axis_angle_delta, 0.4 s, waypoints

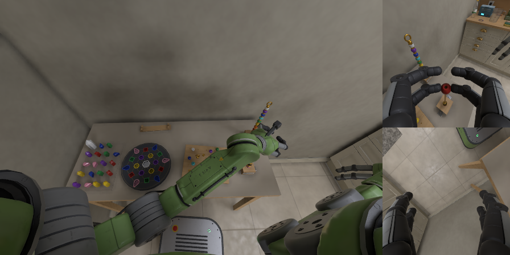R 300 -634 219, 0 0 -100, 51 86 0, 126, tips 18 -74 147, 18 74 147, -18 74 147, -18 -74 147. L 434 -298 307, 51 -68 -53, -80 -60 0, 15, tips 18 15 130, 18 -15 131, -18 -16 131, -18 16 131. Base. Camera 105 1 812, 58 4 -81, 6 -100 0

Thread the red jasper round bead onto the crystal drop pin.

right position: 0.0 0.0 0.0
left position: 0.2 0.0 -12.0; gripper: 1.5; thumb: 0.0 0.0 0.1; index: 0.0 -0.1 0.0; middle: 0.0 0.7 -0.4; ring: 0.0 -0.6 -0.2
base: 0.0 0.0 0.0
